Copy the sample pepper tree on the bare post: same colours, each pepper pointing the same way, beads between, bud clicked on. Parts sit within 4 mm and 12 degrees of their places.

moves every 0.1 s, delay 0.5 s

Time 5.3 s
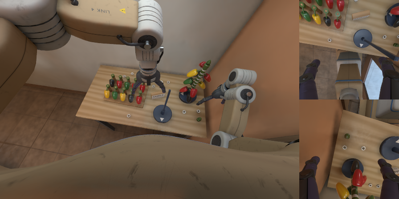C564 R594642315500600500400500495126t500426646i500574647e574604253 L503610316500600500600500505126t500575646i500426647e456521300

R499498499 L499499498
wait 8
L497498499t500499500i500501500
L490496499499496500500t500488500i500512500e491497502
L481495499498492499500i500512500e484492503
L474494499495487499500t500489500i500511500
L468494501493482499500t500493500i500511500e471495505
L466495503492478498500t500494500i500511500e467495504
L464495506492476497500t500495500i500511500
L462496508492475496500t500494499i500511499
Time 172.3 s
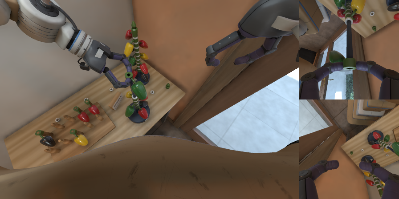C564 R551548298498599516400500491039t500472630i500528630e605475271 L489574308565576497503501600021t500520629i500482630e392521290

L500546499e501525503
L500546499
L500541499
L500532498
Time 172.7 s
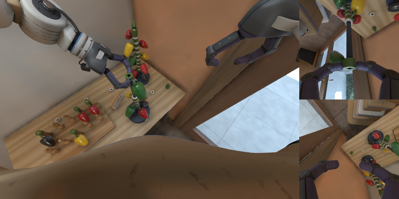C564 R551548298498599516400500491039t500472630i500528630e605475271 L489577308565576497503501600021t500520629i500483630e392525291

L500523498
L500514499
L500508499
L500504499
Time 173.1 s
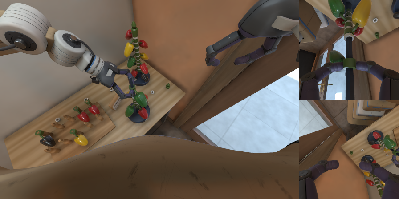C564 R551548298499599516400500491039t500472630i500528630e605475271 L489594308565576496504502600021t500520629i500482630e393533291

hold
hold
hold
R493509502501500500500 Lt500495498i500509496
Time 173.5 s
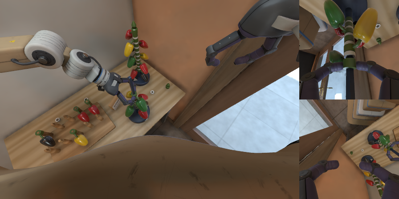C564 R551548298499599516400500491039t500472630i500528630e605475271 L489606308565576497503501600021t500520629i500483630e393540291

R485519506502501500500 Lt500501500i500501500
R478529512505502500500 Lt500502500i500498500
R474536516508502501500 Lt500504500i500496500
R472542520509501502500 Lt500508500i500491500
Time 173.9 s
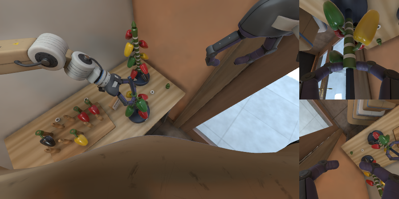C564 R551548298498599516400500491039t500472630i500528630e605475271 L489607308565576497503501600021t500520629i500483630e393541291

R471546525510501502500e457516533 Lt500506500i500491500
R472546529510501501500 Lt500503500i500494500
R475545531510499501500 L499497498i500498500
R478546535509498502500 L492490498
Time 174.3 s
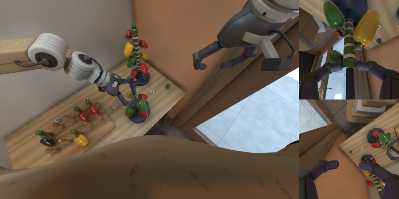C564 R544558303500598521400501493039t500472630i500528630e595477281 L489607309564576497503501600025t500522630i500481630e393541291

R482544537509497502500 L484483499500498501500
R485544539509495502500e482539522 L480480500500491504500
R487545539508493502500e487541519 L480479501500483507500
R488547538508492502500e492544518 L480477502499479510500
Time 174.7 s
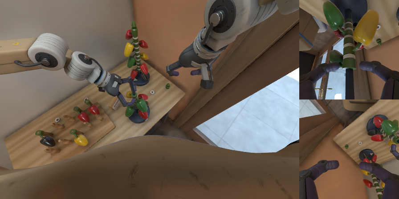C564 R533575313499595531400501495039t500472630i500528630e581482291 L489607308564576497503501600039t500529630i500472630e394541291

R489549535508492502500e494548516 L480476503498477511500
R489552526507491502500e500555514 L480475504497476510500
R489556517506490502500e507565512 L479473505496475510500
R488559506506490502500e509568506 L478471505495475510500
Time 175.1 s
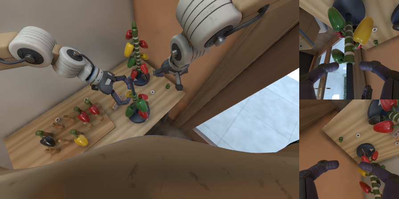C564 R524598332496590543401500489039t500472630i500528630e568503305 L482600309562579503494501600039t500528630i500472630e388534287

R488559496506490502500e509568499 L477469505494474509500
R489552490506491503500e510561494 L476469503493474508500e509459493
R491545489505492502500e508549491 L474469501493475508500e508455486
R494533493503495502500e504535491 L472469496493475507500e506454480
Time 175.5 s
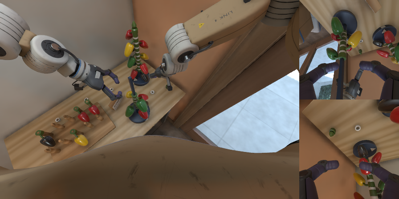C564 R518620345489586549403500477039t500472630i500528630e567525310 L472591311546587519460501592039t500528630i500472630e388522286

R496522497502497501500e503525492 L470470490493474505500e503457474
R499510500 L469471484493473504500e500464470
L468471479493473504500e498470467
R501499499 L467471474492473503500e496474464
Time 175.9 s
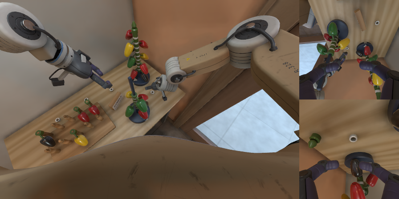C564 R512644344480582553407500464039t500472630i500528630e569551308 L460578313526593526428501570039t500528630i500472630e391504282

L467471473492473502500e494479464
L472474475494478502500
L479479479495485501500
L489487488497492501500
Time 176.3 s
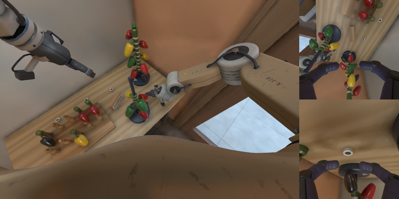C564 R510653343477581554408501461039t500472630i500528630e570558306 L448568310512596524409501542039t500528630i500472630e391492273

hold
hold
hold
L501498498
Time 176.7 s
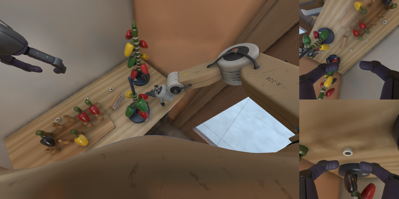C564 R510653343477581554408500460039t500472630i500528630e570558307 L434556300502598518400501506039t500528630i500472630e387483258

hold
R501498499
R502499500
R502499500
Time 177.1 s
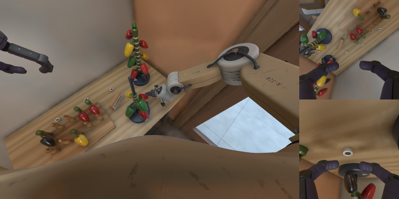C564 R510653343477581554408500460039t500472630i500528630e570558307 L431553297500599516400500499039t500528630i500472630e386483255

hold
hold
R500506504500500501500
R498514508
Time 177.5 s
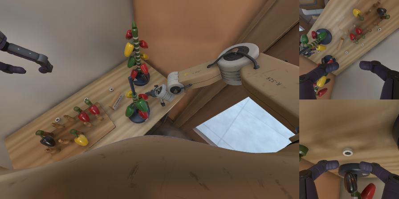C564 R510653343477581554408500460039t500472630i500528630e570558307 L431553297500599516400500499039t500528630i500472630e386483255

R498516506e496517492
R500513502e500516493
R502510500
R502507499
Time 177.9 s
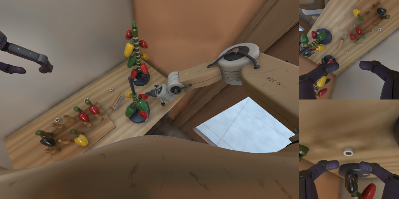C564 R510654344477581554408500460039t500472630i500528630e570559306 L431553297500599516400500499039t500528630i500472630e386483255

hold
hold
hold
R501499499t500506500i500495500
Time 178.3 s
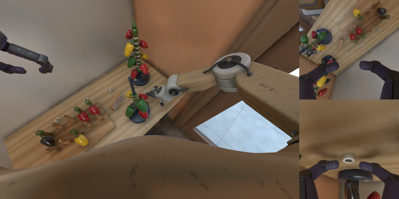C564 R510661346477581554408500460039t500472630i500528630e569564304 L431553297500599516400500499039t500528630i500472630e386483255

hold
R500500499i500495500
Rt500502500i500495500
Ri500495500
Rt500502500i500495500
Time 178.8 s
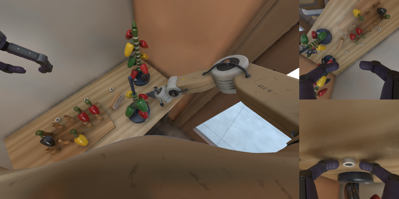C564 R510662346476581554408500460037t500473630i500527630e569565303 L431553297500599516400500499039t500528630i500472630e386483255

Rt500503500i500495500
Rt500504500i500495500
Rt500501499i500497499
Rt500505497i500491495
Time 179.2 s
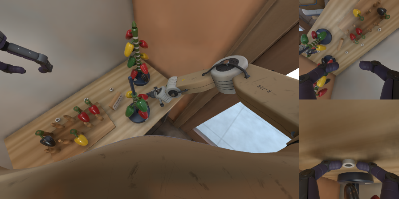C564 R510662346476581554408500460026t500478630i500521630e568565303 L431553297500599516400500499039t500528630i500472630e386483255

Rt500509494i500485490
Rt500510494i500483490
R501498499t500512494i500482490
hold
R501496499t500508496i500487493
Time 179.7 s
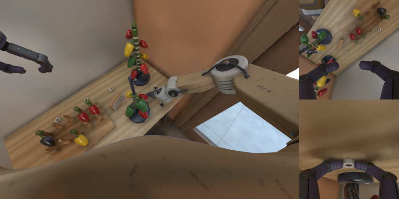C564 R510662346476581554408500460021t500480630i500517631e568565303 L431553297500599516400500499039t500528630i500472630e386483255

R501487499t500505498i500491496
R499474500500499500500
R495462502497493498500i500490495
R489454504494487497500t500507497i500488494e502464513
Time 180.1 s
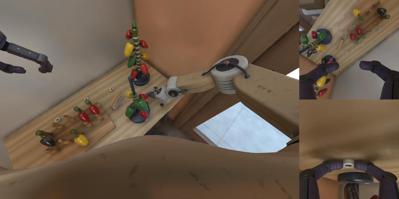C564 R510662346476581554408500460020t500481630i500517630e568565303 L431553297500599516400500499039t500528630i500472630e386483255

R484446506493484496500t500508496i500486493e496456513
R480442506493484496500t500509495i500485492e490455510
R477441504495485496500t500511495i500483491e487458506 L501499498
R475441502496485497500t500512494i500482490e484460503
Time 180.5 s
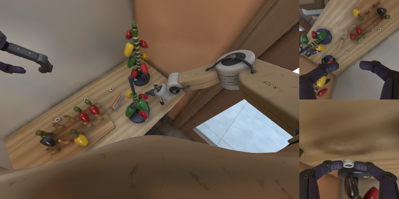C564 R509655346476581553409500459020t500480630i500517631e570562305 L431553297500599516400500499039t500528630i500472630e386483255

R474441500498486498500e485461501
R475442497499488500500i500482489e486464498
R475441492500489501500e488464496
R478444486501490501500
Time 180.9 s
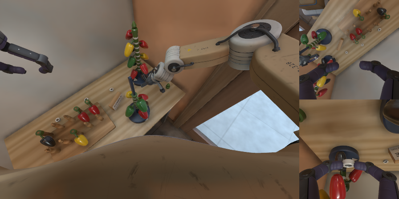C564 R500630349469587538422500438019t500480630i500516631e569541311 L431554297500599516400500499039t500528630i500472630e386483255

R481446478501491502500
R484446471502492503500
R491451465502493503500
R497454458502493503500
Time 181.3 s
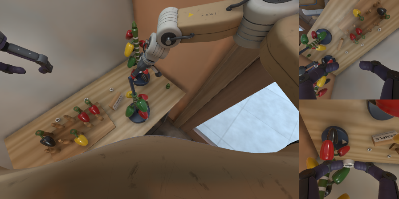C564 R489605347463588531435500424019t500481630i500517631e564524310 L431553297500599516400500499039t500528630i500472630e386483255

R507460453502493504500e519474493
R515467451501493504500
R520476453501494503500
R519485459501496503500
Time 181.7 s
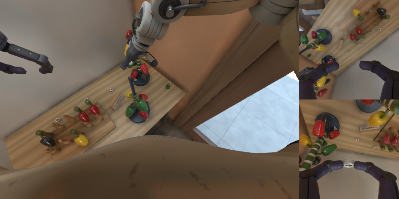C564 R481583336457585529444500417019t500481630i500517631e564511308 L431553297500599516400500499039t500528630i500472630e386483255

R509497474500497502500
R498505488
R496506495t500509495i500483490
Rt500506497i500488494
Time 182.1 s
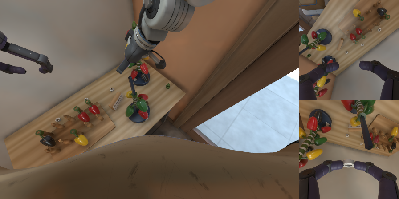C564 R486568316450582527453500412019t500481630i500517631e573501305 L431553297500599516400500499039t500528630i500472630e386483255

Rt500505498i500491495
hold
Rt500505497
hold
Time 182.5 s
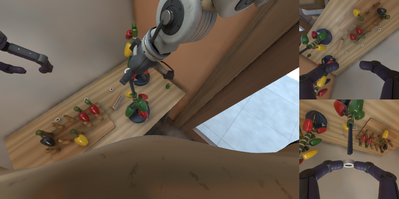C564 R487569309448581526455500411019t500481630i500517631e574501305 L431553297500599516400500499039t500528630i500472630e386483255

R501500499501500501500
R502503498502500503500
R503504498502500504500
R503504498503500504500
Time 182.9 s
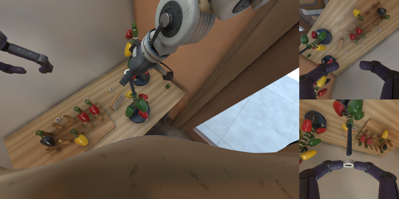C564 R487569309448581526455500411019t500480630i500516631e574501305 L431553297500599516400500499039t500528630i500472630e386483255

R502505498
R501505498
R501504498
R501504498
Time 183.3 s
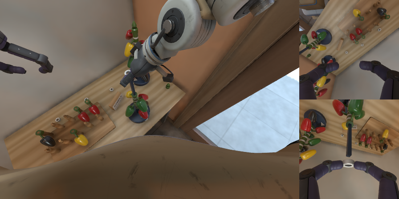C564 R487570309445579528455500411019t500480630i500516631e575503305 L431553297500599516400500499039t500528630i500472630e386483255

R501503498
hold
hold
R501510499
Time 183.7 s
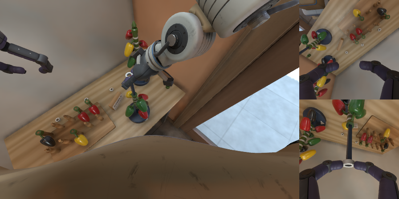C564 R487573309443577529455501411019t500480630i500516631e575505306 L431553297500599516400500499039t500528630i500472630e386483255

R501523499
R501533499e497525508
R502539499e498530508
R502539499i500490494e499532507
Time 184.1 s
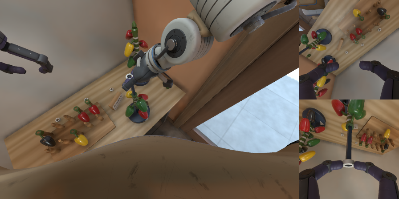C564 R487574309443577529455501411019t500480630i500516631e575506307 L431553297500599516400500499039t500528630i500472630e386483255

R501537498t500507497i500488494
R501528498t500508496i500487492
R502519499t500509495i500485491
R502511499t500510495i500484491
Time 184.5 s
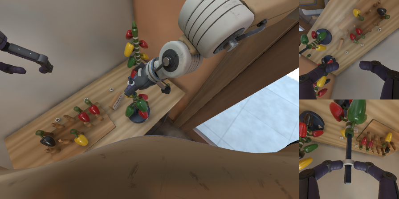C564 R487585309443577529455501411019t500480630i500516631e574513309 L431553297500599516400500499039t500528630i500472630e386483255

R501506498t500507497i500489494
R501503499t500505497i500491495
hold
hold
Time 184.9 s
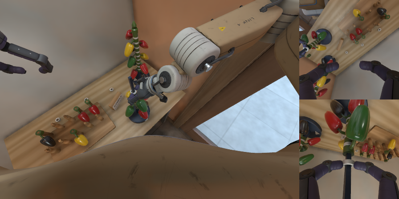C564 R487600309444577529455501411019t500480630i500516630e573525311 L431553297500599516400500499039t500528630i500472630e386483255

Rt500505498
Rt500504499i500493497 L500500499
Rt500501500i500498499 L495507502500502500500
Rt500499500i500501500 L489516506501504500500
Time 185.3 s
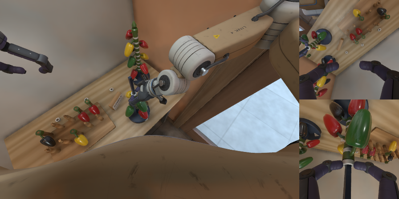C564 R487603309443577529455501411019t500480630i500516631e573529311 L431553297500599516400500499039t500528630i500472630e386483255

Rt500497500i500503500 L481526510503508500500
Rt500495500i500505500 L475534511505512500500
Rt500491501i500511500 L472539511506512499500
Rt500495500i500509500 L469542510507510499500e473541490
L468543508508507500500e475542484
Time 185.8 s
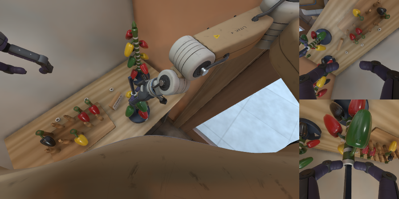C564 R487603309443577529455501411020t500480630i500516631e573529312 L429556298500599516400500501039t500528630i500472630e384486256

R502496498t500500499i500502500 L467544505508504500500e476546479
R501486498 L466543499507501500500
R501474499 L465543493507499499500
R501461499 L466541485507498499500
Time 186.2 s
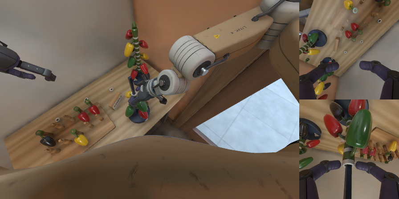C564 R487603309443577529455501411035t500472631i500524631e573529311 L418572304505598522401501517039t500528630i500472630e372501254

R501450499 L467539478506498500500e495553448
R506443499499502499500 L467535472506497500500e503542440
R512441499498506497500 L465532467506497500500e511532435
R526449498495512492500 L465527463505496501500e518528438
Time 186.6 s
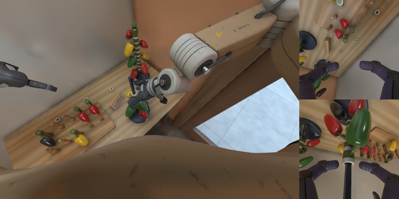C564 R487599308443577529455501411039t500472630i500527631e574524311 L403591305508595530402501522039t500528630i500472630e363523242

R539455500492519488500 L467525462505496501500
R548462501491523488500e514454471 L468525462504497501500
R553466501490523489500e521458467 L469526462503498500500
R556468501489522490500e527464465 L473525467503498500500
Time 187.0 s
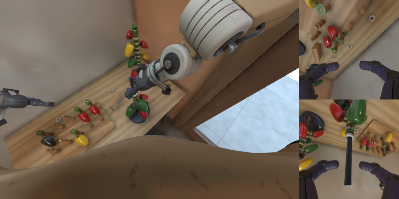C564 R489578309445578530453500412039t500472630i500527631e576505306 L389608296509592538402502519039t500528630i500472630e364542217

R559468501489521491500e530471466 L477525473503498501500
R559471501490520493500e530478466 L486522485502498501500
R559473502491519494500e529483465 L494516495
R561474503492518495500e529487466 L498509499
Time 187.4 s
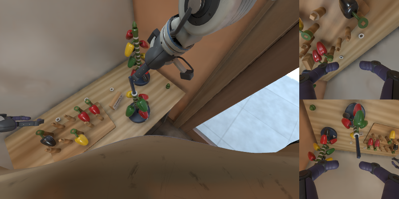C563 R506560309465588533431500428039t500472630i500527631e583486295 L374620281507589545401501515039t500528630i500472630e375552195

R560476503493516496500e526491468
R563480503494515497500e525494468
R562487501494515498500e522496469
R555505494495514498500e524504478
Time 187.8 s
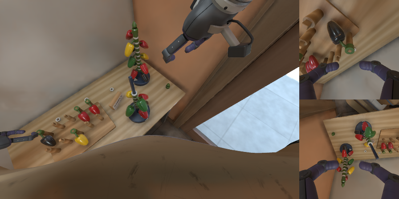C563 R531548310484595527412500452039t500472630i500527631e598476280 L365631273507588548401501513039t500528630i500472630e379556190

R543524488496513498500e526513490
R524534486498510498500
R507533487498507499500
R499520491 L500499499
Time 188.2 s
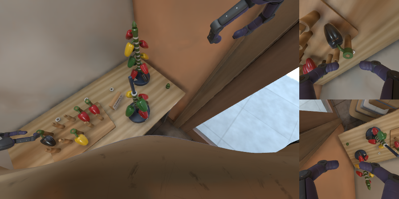C563 R554540311493597521404499470039t500472630i500527631e607474269 L364632273506588548401500512039t500528630i500472630e379556190

hold
R500500498500500500500
hold
hold
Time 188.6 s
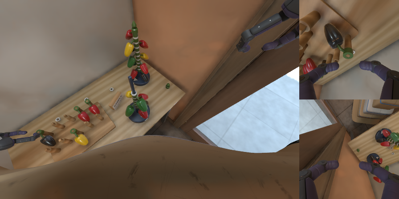C563 R571548307498599516401500488039t500472630i500527631e617479264 L364632273506588548401500512039t500528630i500472630e379556191

hold
hold
R502499499 L502498500
hold
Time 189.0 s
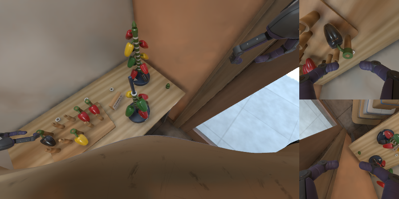C563 R570553305499599515400500491039t500472630i500527631e619480266 L364632273506588548401500512039t500528630i500472630e379556191

R502499500
L501498499
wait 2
L502508504
L504517508501500500500
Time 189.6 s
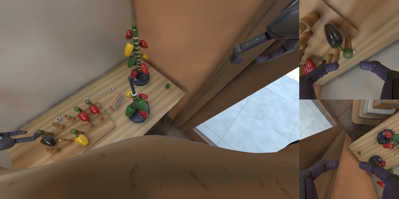C563 R571553305499599515400500491039t500472630i500527631e619480266 L364632273506588548401500512039t500528630i500472630e379556191

L503518507
L501515503
L501511500
L501506499
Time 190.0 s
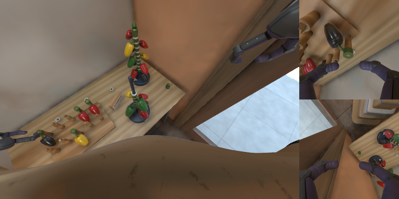C563 R571553305499599515400500491039t500472630i500527631e619480266 L364632273506588548401500512039t500528630i500472630e379556191

L501502499
hold
hold
hold
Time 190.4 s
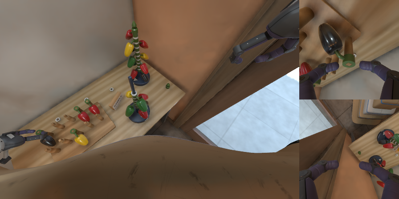C563 R571553305499599515400500491039t500472630i500527631e619480266 L365641276506587548401500513039t500528630i500472630e379560194

Lt500488500i500512500
hold
Lt500498500i500502499
Lt500496497i500508495
Lt500489493i500518488
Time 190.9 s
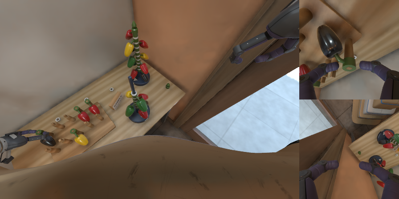C563 R571553305499599515400500491039t500472630i500527631e619480266 L365642276506587549401500512039t500528630i500472630e379561194

Lt500484490i500524484
Lt500485491i500522486
Lt500482490i500525485
hold
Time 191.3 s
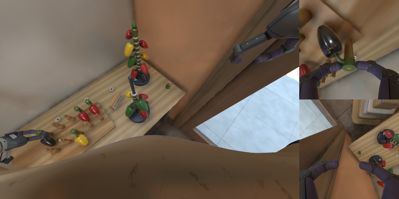C563 R571553305499599515400500491039t500472630i500527631e619480266 L365642276506587548401500512024t500521629i500480629e379561194

hold
Lt500483490i500525485
L501492499t500484491i500523487
L501481499t500485491e500495496
L501468499i500522488e499490494
L501457499t500486492e497483494
L508452504500503500500i500521488e492478499
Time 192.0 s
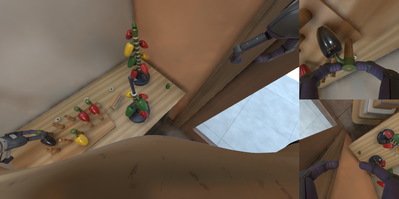C563 R571553305499599515400500491039t500472630i500527631e619480266 L365642276506587549401500512021t500519629i500481629e379561194

L520452512499509500500i500520489e487480508
L532458519498516500500t500487492e482483519
L542470524498521500500t500487493e478484530
L549477527498523499500e477485536
